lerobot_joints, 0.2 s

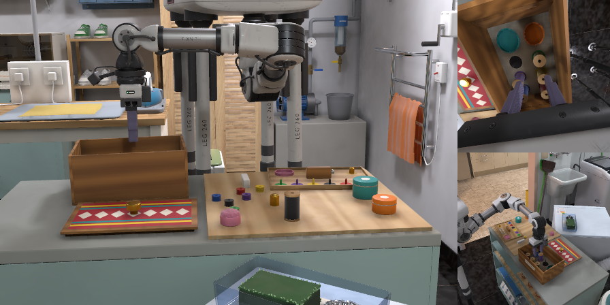R joints 3 110 85 99 69 91 -6, 525 -411 133, 0 -1 -100, -99 12 0, 40. Torso joints 560. Base. Camera 1835 -526 390, -94 25 -23, 26 97 -2
{"j1.pos": 2.8, "j2.pos": 110.0, "j3.pos": 84.7, "j4.pos": 99.1, "j5.pos": 69.4, "j6.pos": 91.4, "j7.pos": -6.4, "grip.pos": 37, "t1.pos": 560.3, "forward.pos": 0.0, "left.pos": 0.0, "turn_left.pos": 0.0}

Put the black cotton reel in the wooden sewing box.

{"j1.pos": -3.2, "j2.pos": 109.9, "j3.pos": 83.2, "j4.pos": 98.2, "j5.pos": 69.0, "j6.pos": 93.2, "j7.pos": -0.2, "grip.pos": 43, "t1.pos": 560.2, "forward.pos": -0.1, "left.pos": 0.0, "turn_left.pos": 0.0}
